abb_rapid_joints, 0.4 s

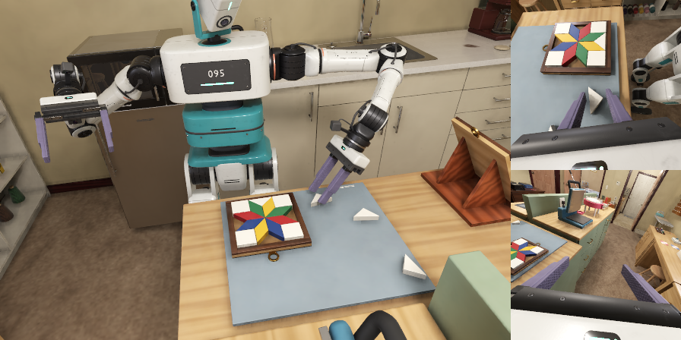R joints -8 56 45 142 -102 75 4, 433 -322 269, 84 31 -44, 40 -91 11, 128. L joints 88 88 -101 119 -68 54 -55, 380 274 40, 16 -55 -82, -96 -28 0, 48. Torso joints 358. Base. Camera 1144 90 669, -82 1 -57, 5 100 -6
T_ROB_R: MoveAbsJ [-7.6,55.9,45.4,141.5,-101.7,75.3,4.2], vmax, fine, tool0;
T_ROB_R: g_MoveTo 128.0;
T_ROB_L: MoveAbsJ [87.5,88.4,-101.4,118.6,-67.9,54.3,-55.0], vmax, fine, tool0;
T_ROB_L: g_MoveTo 48.4;
Set_torso [358.3];
Set_base [0.0,0.0,0.0];

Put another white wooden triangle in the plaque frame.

T_ROB_L: MoveAbsJ [87.4,88.3,-101.5,118.6,-68.0,54.0,-55.1], vmax, fine, tool0;
T_ROB_L: g_MoveTo 30.4;
Set_base [-0.2,0.0,0.0];
